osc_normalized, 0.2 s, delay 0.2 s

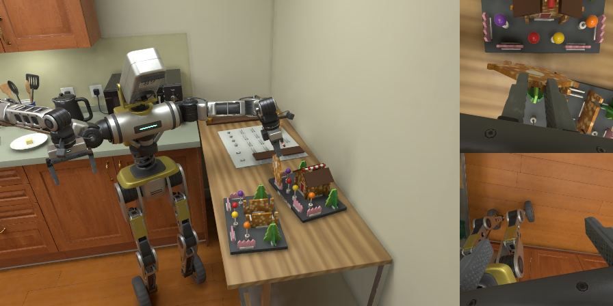R 288 -319 301, 0 0 -100, 0 -100 0, 110. L 469 409 241, 8 22 -97, 92 -39 -1, 21. Base. Camera 1355 -323 914, -75 43 -51, 51 86 -3

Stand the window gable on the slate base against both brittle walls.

[0.000, 0.000, 0.000, 0.000, 0.000, 0.000, -1.00, 0.213, -0.206, -0.009, 0.006, 0.009, -0.016, 0.66, 0.000, 0.000, 0.000]
